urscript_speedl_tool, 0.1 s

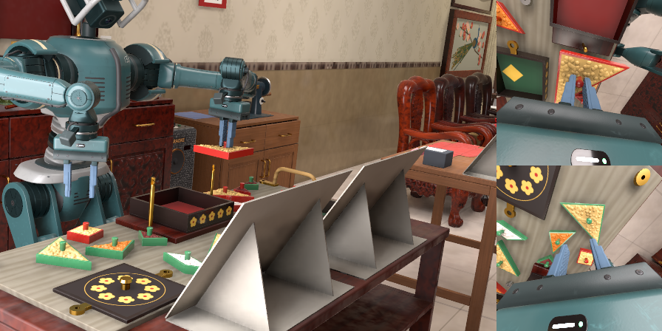R -330 402 1395, 1 100 0, -99 1 -12, 40. L -30 351 1849, -1 100 0, -82 -1 57, 14. Base. Camera 1406, 2 22 98, 100 -9 0

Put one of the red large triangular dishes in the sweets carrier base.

speedl(in_tool([0.000, 0.000, 0.000, 0.00, 0.00, 0.00]), a=5) # right
rq_move(163) # right
speedl(in_tool([0.256, -0.056, 0.016, -0.03, -0.03, 1.82]), a=5) # left
rq_move(255) # left
set_base([0.000, 0.000, 0.00])
